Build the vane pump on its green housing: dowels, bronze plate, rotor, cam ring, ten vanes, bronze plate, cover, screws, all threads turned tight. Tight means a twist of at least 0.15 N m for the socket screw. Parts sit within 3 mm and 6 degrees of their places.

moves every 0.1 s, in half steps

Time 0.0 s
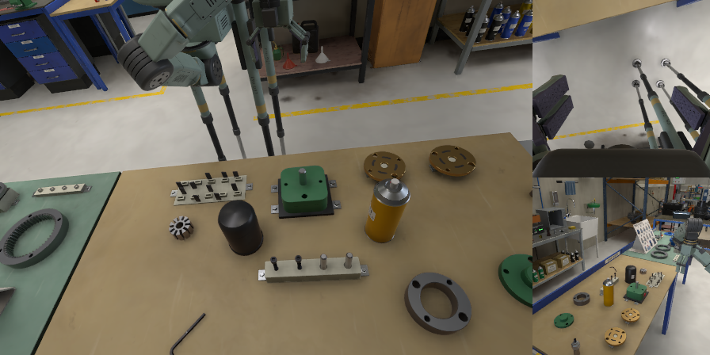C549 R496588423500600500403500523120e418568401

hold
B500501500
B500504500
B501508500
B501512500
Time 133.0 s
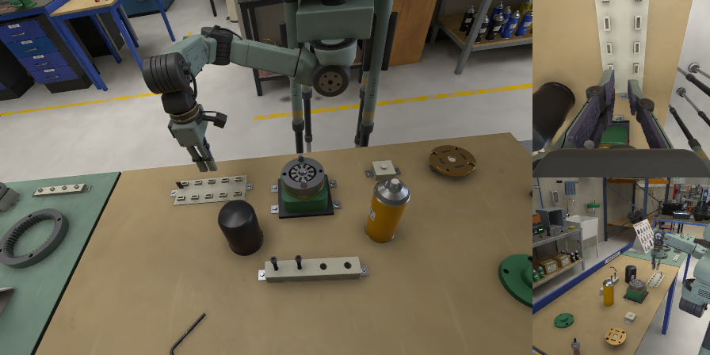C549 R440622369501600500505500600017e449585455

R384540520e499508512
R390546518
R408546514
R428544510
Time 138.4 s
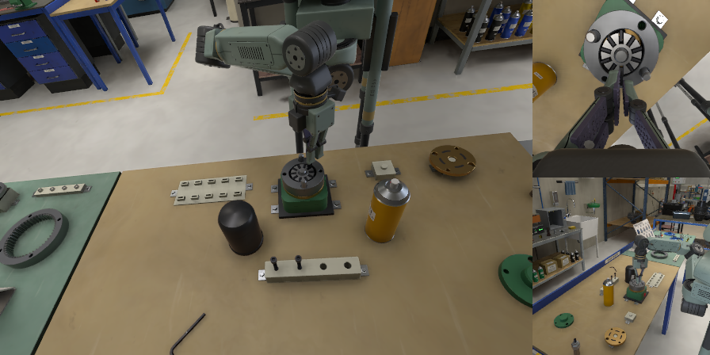C549 R510616361500600500444500583003e454576428

R500512500
R498512501
R498512501498498501500
R500512500
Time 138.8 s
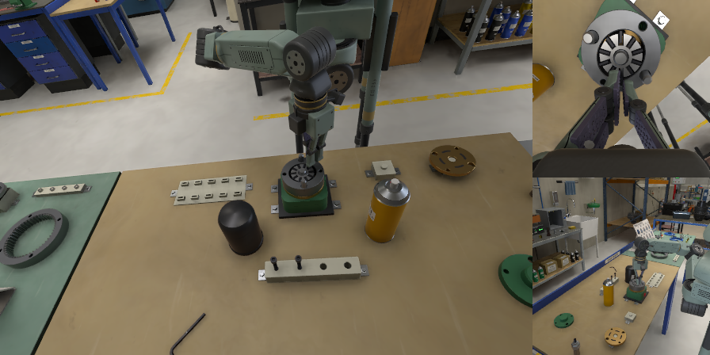C549 R510619361500600500443500582003e453577429

R500512500500500500500
R500512500
R499512498
R499512498
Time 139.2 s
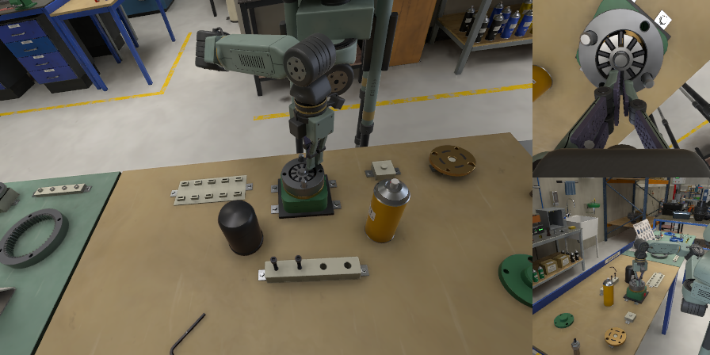C549 R510622361500600500444500583003e453578428

R500512500
hold
hold
hold
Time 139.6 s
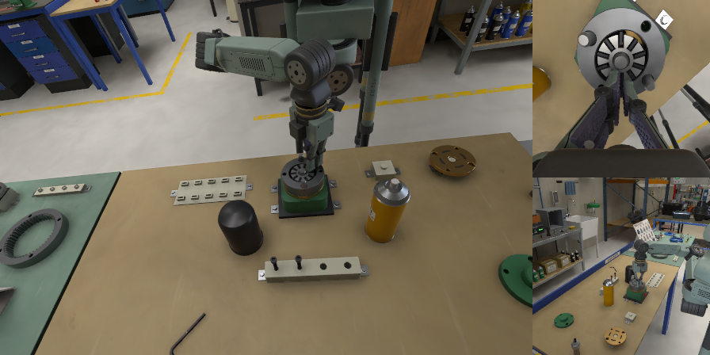C549 R510623361500600500444500583003e452579428

R500500500500500500510
R500500500500500500507
hold
hold
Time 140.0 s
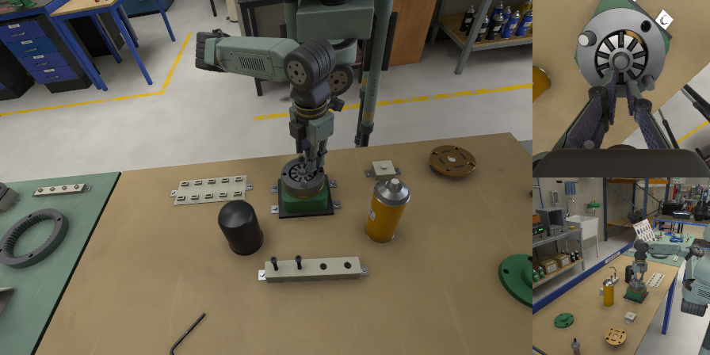C549 R510623361500600500444500583013e452579428

R500496500
R499484498
R496470495500500500540e507482501
R490458487500500500540
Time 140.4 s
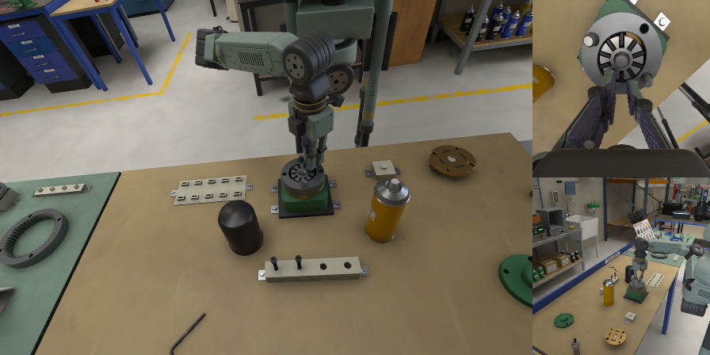C549 R509619360500600500444500583017e453577428

R487452480500500500540
R489460479500500500540
R492472486500500500540
R495486493500500500540
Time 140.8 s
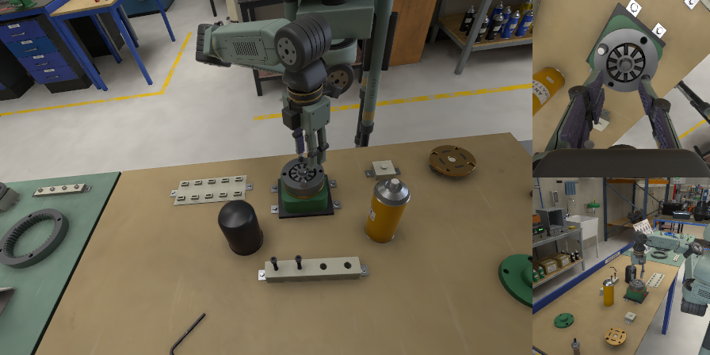C549 R507611357500600500443500582050e455574427

R497496499500500500540
R500500500500500500540
R500500500500500500540
R500500500500500500540
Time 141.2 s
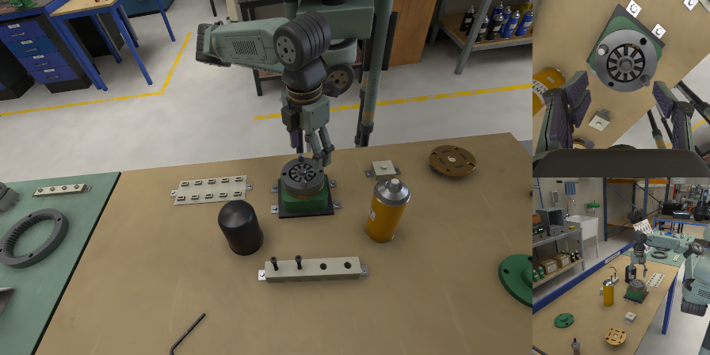C549 R507611357500600500443500582086e455574426

R500500500500500500539
hold
hold
hold
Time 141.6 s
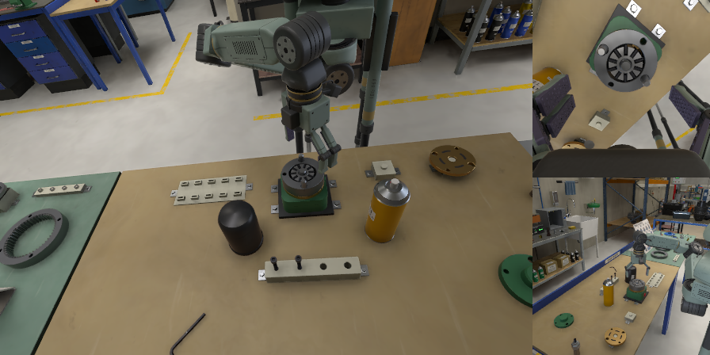C549 R507611357500600500443500582120e455574426

hold
R509490500
R521480502500504500500
R546480506501510502500
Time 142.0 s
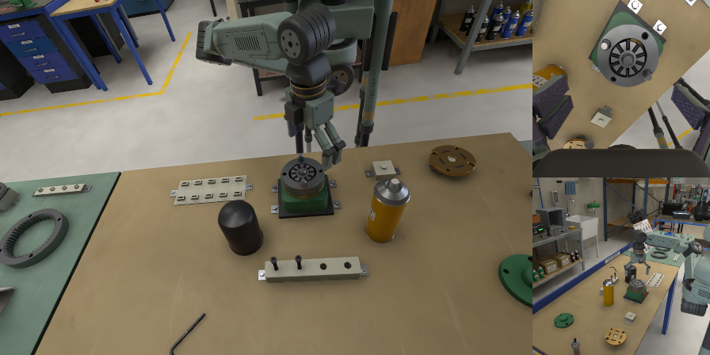C549 R510608357500600500445500584120e456573426

R570490511501516502500e519480470
R595502513500522500500e520496445
R612510516499528498500e523502429
R622520519500532500500e532506414
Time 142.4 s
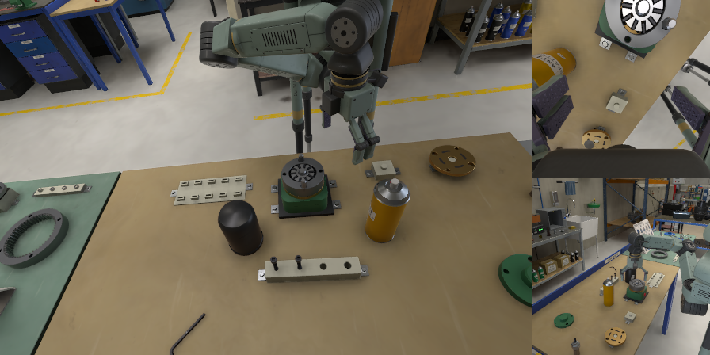C549 R530609360500600500460500592120e461570416

R629526520500534500500e543514398
R633534518499536498500e553522387
R630536517499536498500e563520389
R629540520499536498500e575520393
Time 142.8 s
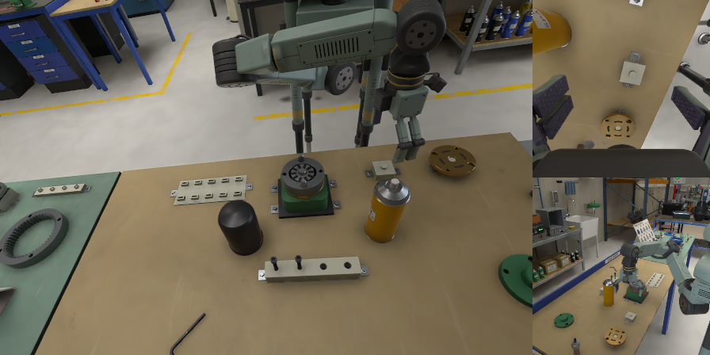C549 R557616364499600500485500599120e471573394

R628542518499536498500e586516403
R625546517499536498500e593520409
R624550518501534497500e601520416
R616552515501532497500e600530425
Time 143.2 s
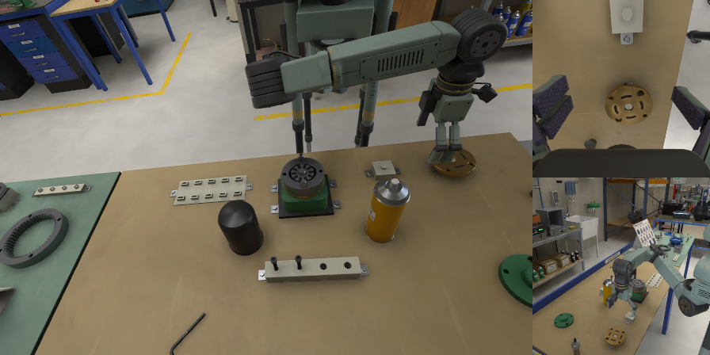C549 R583626368499600500509500600120e491576375

R607554514499532498500e596524440
R585554511499526498500e578526455
R564548507499520498500e557538462
R538540503e536538473
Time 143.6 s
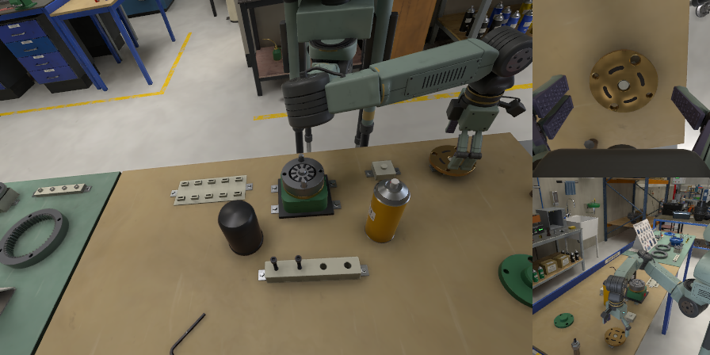C549 R599636370499600501526500597120e509582364

R520530500499504498500e516524486
R507516501
hold
hold
hold
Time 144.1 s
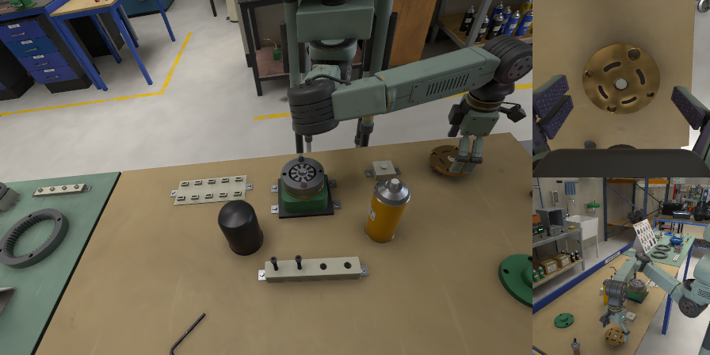C549 R601639370499600500527500596120e511585362

R500512500
R500524500
R500528500
R499522498499500498470
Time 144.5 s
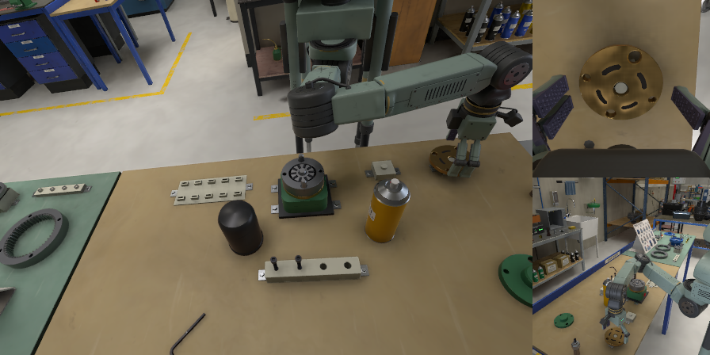C549 R601643370500600500526500596120e511587361

R499512498
R500504500
hold
hold
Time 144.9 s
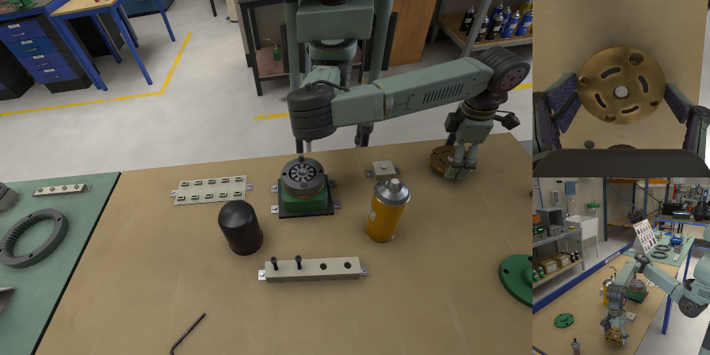C549 R601644370500600500526500596103e511587361

hold
hold
hold
R500498500
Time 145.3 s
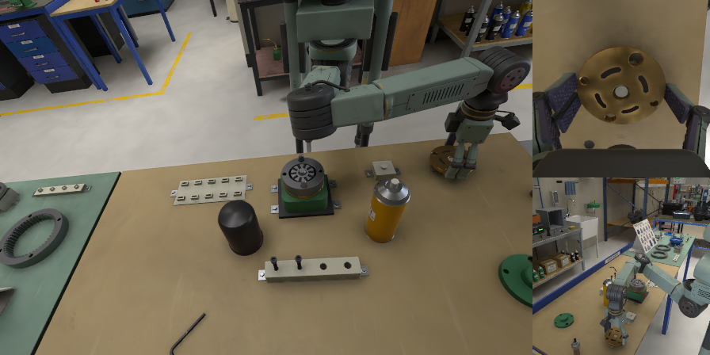C549 R601644370500600500526500596103e511587361

R500486500
R497470499
R490454498500502500500
R477444497500506500500
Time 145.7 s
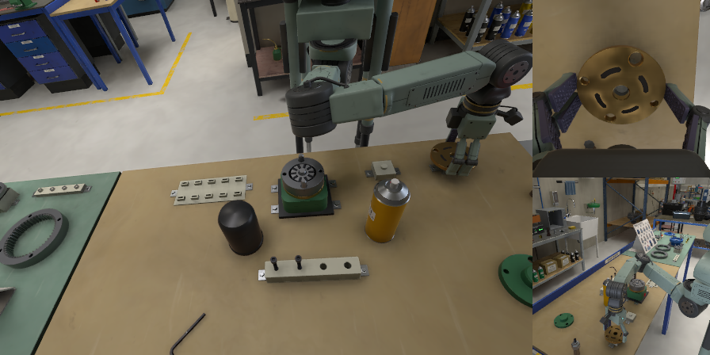C549 R600640370500600500527500596103e510585362

R453444492500514500500
R428446490500522500500
R402448486501530502500
R386450484501534502500
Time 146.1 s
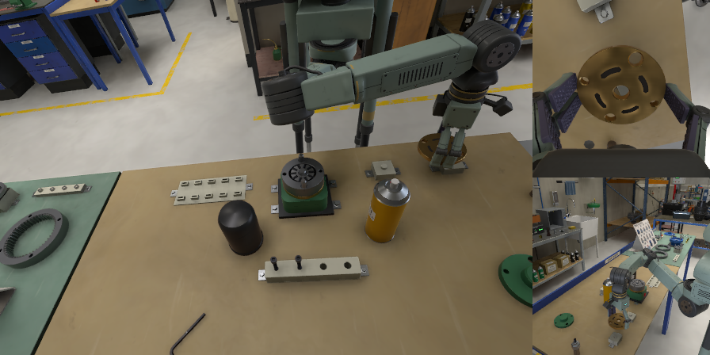C549 R587629368501600500540500592103e497581369

R375454483501538502500e391500565
R375458483500538500500
R374462481500538500500
R371464480501538502500
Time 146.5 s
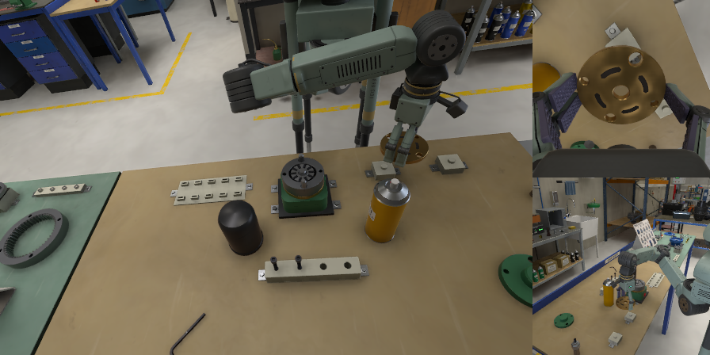C549 R561621364501600500563500577103e475582384

R369468481501536502500
R367472482501538502500e427488608
R369476481501538502500e439484610
R367478482499538503500e449496599
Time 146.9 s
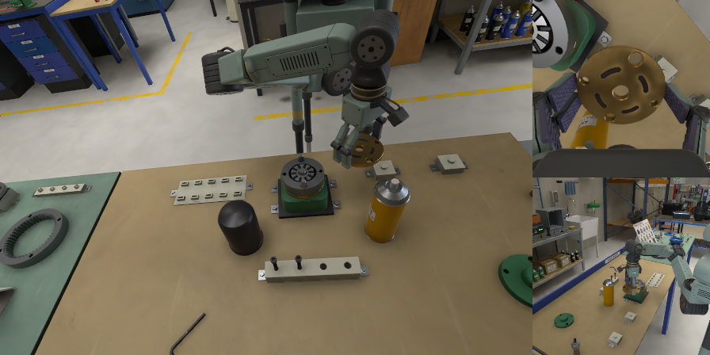C549 R534616360500600500582499558103e460581405

R376486482498534501500e461496591
R385494483500532500500e473484588
R405502487501526502500e481492567
R425510487499520503500e484506544
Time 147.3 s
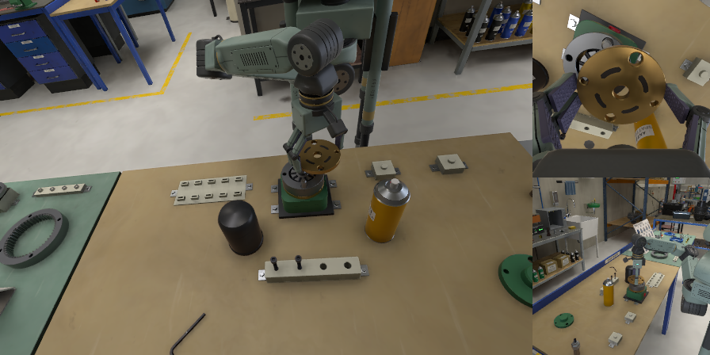C549 R510615357501600500592499538103e453581422

R450516491
R476516495500504500500
R493510499
hold
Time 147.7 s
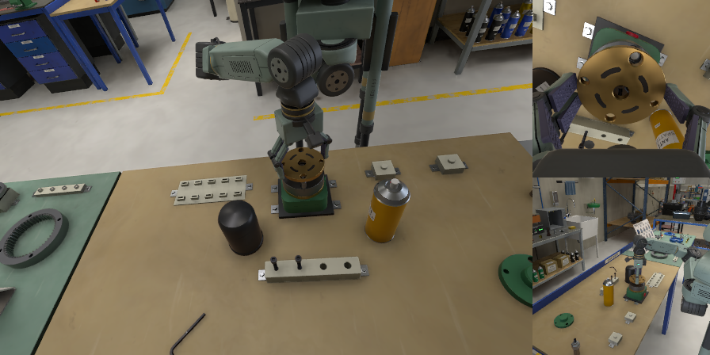C549 R503619356500600500594500533103e451584425

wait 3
R500496500
R500500500
R500506500
R500508500
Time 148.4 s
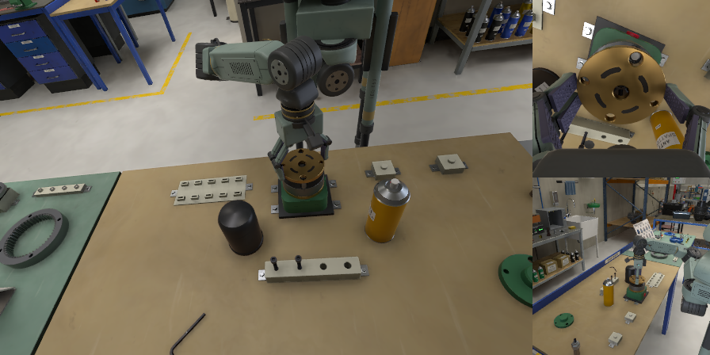C549 R503620356500600500594500533103e451584425

R500508500
R500506500
R500508500
R500508500
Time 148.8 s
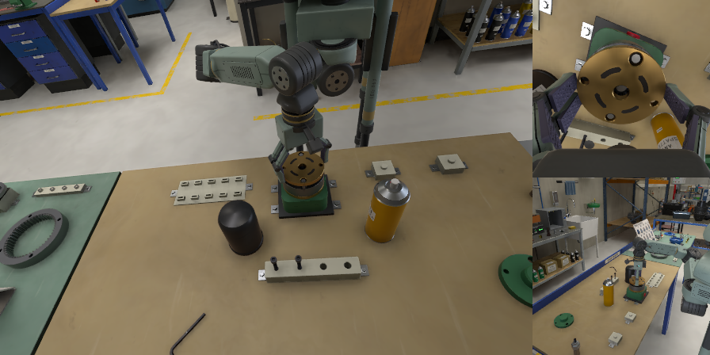C549 R503622356500600500594500533103e451585425

R500508500
R500508500
R500508500
R500508500
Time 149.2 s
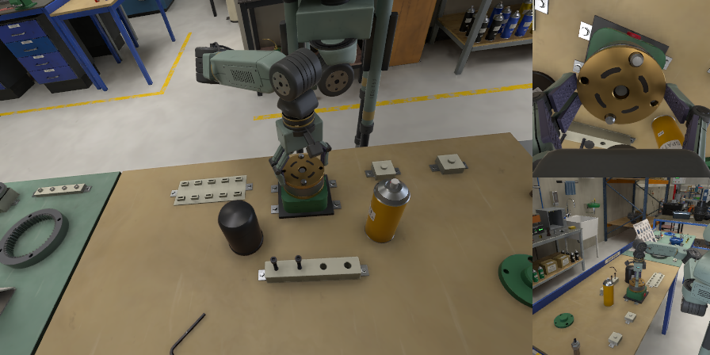C549 R503625356500600500594500533103e450586425

R500504500
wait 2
R500500500
R500500500500500500517
hold
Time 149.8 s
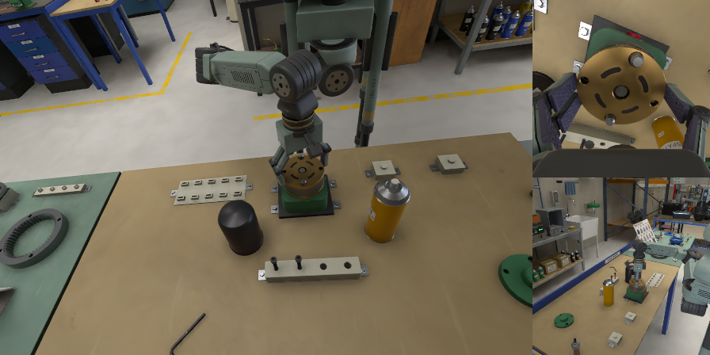C549 R503625356500600500594500533104e450587426

hold
hold
hold
hold
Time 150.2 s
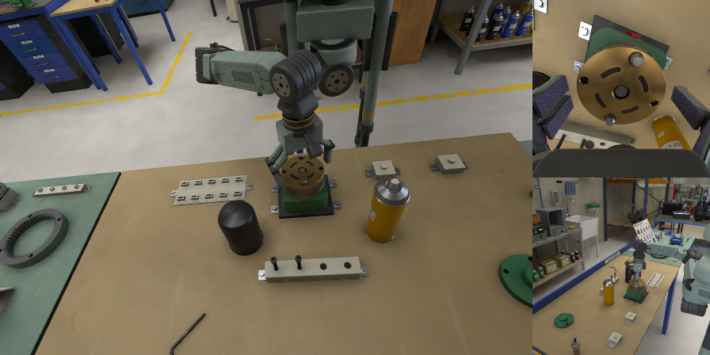C549 R503625356500600500594500533120e450587425

R500498500
R500484500
R500466500
R505442498
